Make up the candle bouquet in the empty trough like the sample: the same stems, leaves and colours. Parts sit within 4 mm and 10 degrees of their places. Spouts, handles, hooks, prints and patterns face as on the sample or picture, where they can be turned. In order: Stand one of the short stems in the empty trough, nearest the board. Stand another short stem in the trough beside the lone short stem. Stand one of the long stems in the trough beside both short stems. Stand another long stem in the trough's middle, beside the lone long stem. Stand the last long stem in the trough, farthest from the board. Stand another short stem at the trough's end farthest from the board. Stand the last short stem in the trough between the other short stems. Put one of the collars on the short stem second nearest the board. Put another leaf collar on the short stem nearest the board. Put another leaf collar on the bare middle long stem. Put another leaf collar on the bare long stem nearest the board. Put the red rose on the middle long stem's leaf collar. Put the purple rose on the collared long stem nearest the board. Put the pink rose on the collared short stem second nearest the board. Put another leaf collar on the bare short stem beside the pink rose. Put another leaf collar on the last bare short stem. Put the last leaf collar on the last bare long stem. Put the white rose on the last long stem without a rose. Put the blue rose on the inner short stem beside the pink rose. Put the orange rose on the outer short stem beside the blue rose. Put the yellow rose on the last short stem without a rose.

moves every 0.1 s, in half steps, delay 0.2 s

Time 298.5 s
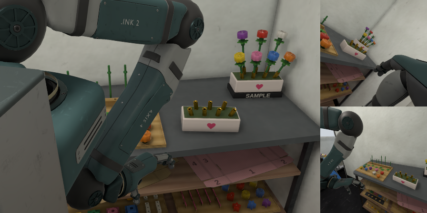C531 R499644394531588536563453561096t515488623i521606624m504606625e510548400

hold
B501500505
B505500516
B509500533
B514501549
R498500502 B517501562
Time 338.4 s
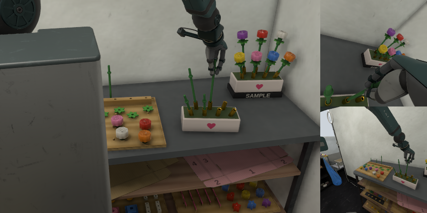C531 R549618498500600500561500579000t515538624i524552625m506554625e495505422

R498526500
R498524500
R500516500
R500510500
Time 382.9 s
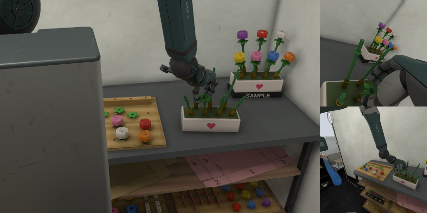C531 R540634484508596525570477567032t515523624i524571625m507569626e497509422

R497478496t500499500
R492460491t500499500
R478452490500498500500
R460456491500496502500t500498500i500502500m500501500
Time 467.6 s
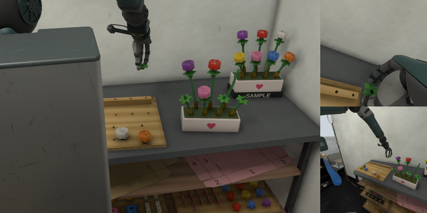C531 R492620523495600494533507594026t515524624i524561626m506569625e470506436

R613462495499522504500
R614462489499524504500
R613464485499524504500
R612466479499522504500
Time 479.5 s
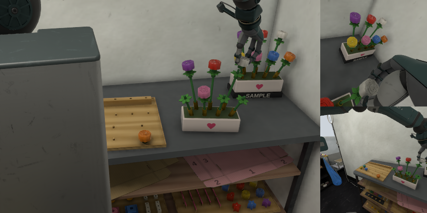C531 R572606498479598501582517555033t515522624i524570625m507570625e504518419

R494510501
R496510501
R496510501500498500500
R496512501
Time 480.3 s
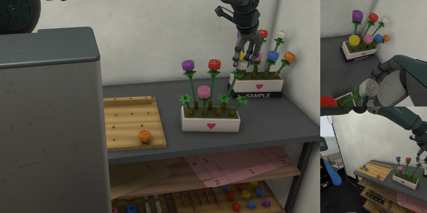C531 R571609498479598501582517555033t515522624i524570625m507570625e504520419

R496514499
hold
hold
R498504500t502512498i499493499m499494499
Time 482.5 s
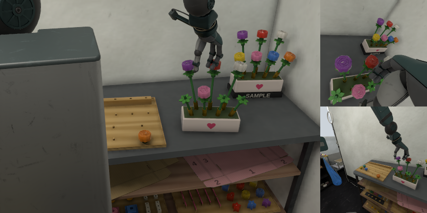C531 R532606476485599500572511568051t515514625i524580626m506580625e489481413

R387536470499478496500
R387540474501476496500
R386540478501476496500
R385540481501474496500
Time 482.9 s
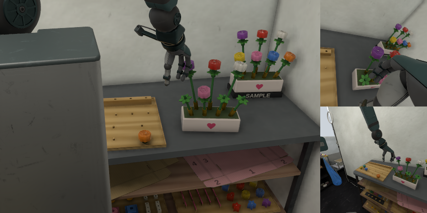C531 R509614470489599498561508579051t515514625i524580626m506580625e481479416

R383542483501472496500
R384544487501470496500
R384544491501470496500
R385546495503468495500
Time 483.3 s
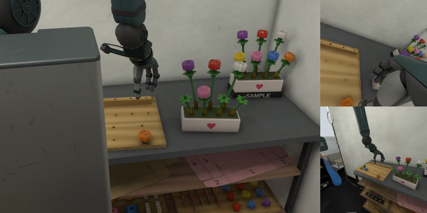C531 R486622466494600497544505590051t515514625i524580626m506580625e473482423

R383546495504468497500
R386548499504468497500
R387550503504468497500
R387554506502466498500
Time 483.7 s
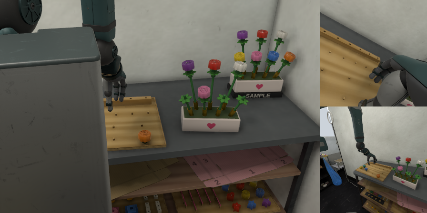C531 R463632465497600498523502597051t515514625i524580626m506580625e461491432

R390556508502468498500
R404558509502474500500
R424558508502480500500
R452546507502486500500
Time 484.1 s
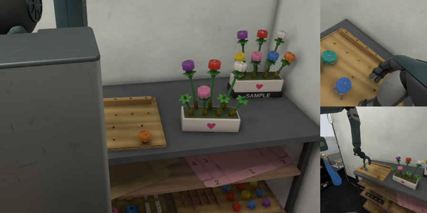C531 R442644467500600499501501600051t515514625i524580626m506580625e446502439

R478532502
R492516501
hold
hold
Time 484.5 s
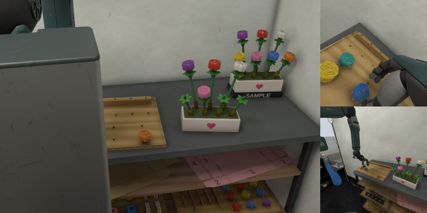C531 R436651468500600500495500600051t515514625i524580626m506580625e441510441

hold
R500516498
R500534498
R500538498
R500530502t500505500i500495500m500495500
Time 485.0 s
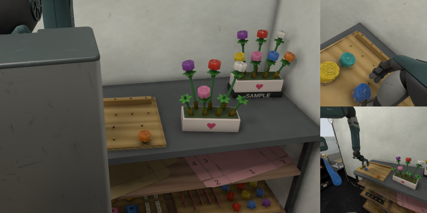C531 R436653468500600500495500600051t515514625i524580626m506580625e441513441

R502518500
R502508500t500505500i500494500m500495500
R500502500t500505500i500494500m500495500
Rt500504500i500494500m500495500
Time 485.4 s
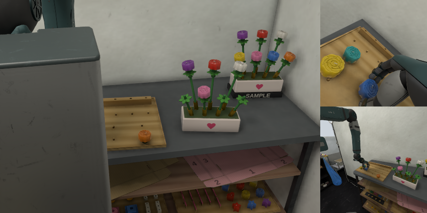C531 R436659468500600500495500600043t515518625i524575626m506576625e441518442

Rt500504500i500494500m500495500
Rt500499500i500499500m500495500
Rt500506499i500496499m500499499
Rt501513497i499494498m500497498
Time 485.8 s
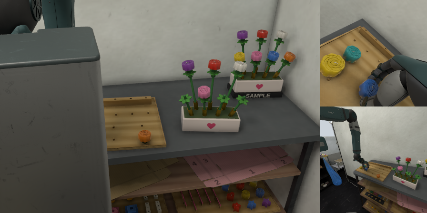C531 R436659468500600500495500600036t515520625i524570626m506571625e441518442

Rt501516496i499493498m500496498
Rt501515497
R500496500i499492498m500493498
R502484500t501514497i499491498
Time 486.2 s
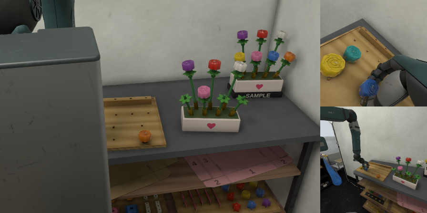C531 R436659468500600500495500600033t515522624i524570625m506571625e441518442

R508468499500502500500t502515497
R529458491500510502500
R555456480500518502500
R583458475501526504500t502516497
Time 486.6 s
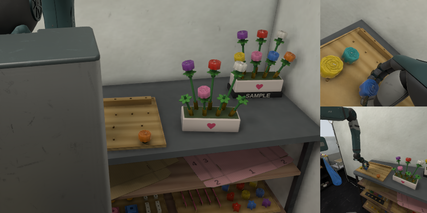C531 R437654467500600500496500600033t515522624i524569625m507570625e443512441

R599458474501532504500
R606458479501536506500
R608460480501538506500
R609462484503538506500
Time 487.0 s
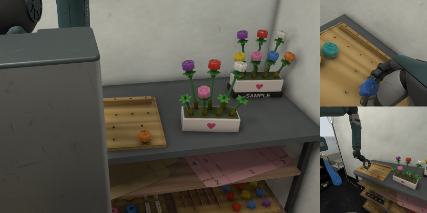C531 R454645462497600501516499599033t515522624i524569625m507570625e457504438

R612464488503538506500
R612464492503538506500
R613464494503536506500
R613464497503536506500
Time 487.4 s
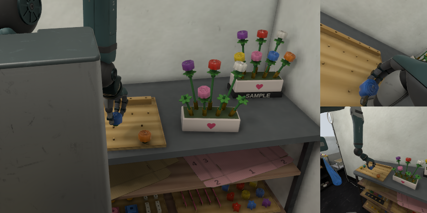C531 R475638460493600505542499591033t515522624i524569625m507570625e473497432

R614464501503536506500
R615466505505534505500
R611468508505532505500
R612468512505530505500
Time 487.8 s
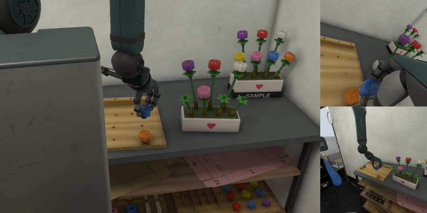C531 R498630460490599509564499577033t515522624i524569625m507570625e485490423

R611468516505528503500
R611470520507524503500
R610472524505524503500
R607474529505522503500
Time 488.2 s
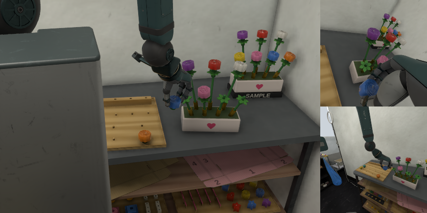C531 R520624463489598515579499562033t515522624i524569625m507570625e492488416

R606476533505520503500
R605482540504516501500
R602488544504514501500
R586502547504510501500
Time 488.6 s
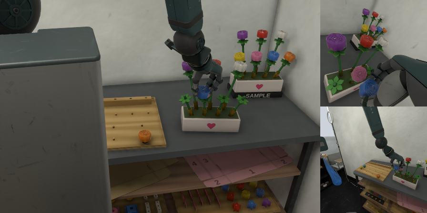C531 R542619470488597520587500549033t515522624i524569625m507570625e498491413

R565514543504508501500
R536522528
R512522512
R501512504
